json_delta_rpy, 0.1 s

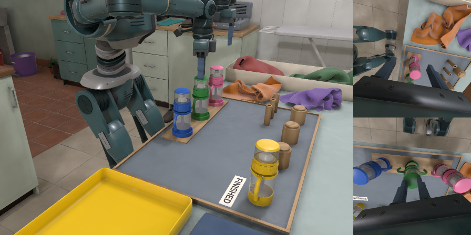R 402 -88 978, 0 0 -100, -31 95 0, 26. L 373 141 1044, 0 -1 -100, 100 -3 0, 80. Base. Camera 805 -1001 1291, -43 79 -43, 88 48 0

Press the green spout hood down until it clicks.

{"right": {"position": {"x": -0.4, "y": -0.4, "z": 19.7}}}
